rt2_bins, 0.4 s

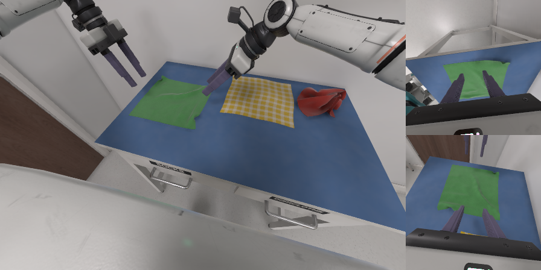R 565 103 845, 2 61 -79, 100 -3 0, 56. L 545 376 846, -1 -37 -93, 100 -3 0, 56. Base. Head 14 54. Camera 141 18 1145, 57 14 -81, 25 -97 0

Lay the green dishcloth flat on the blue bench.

0 125 132 120 128 128 128 143 131 126 119 128 128 128 143 128 128 128 128 128
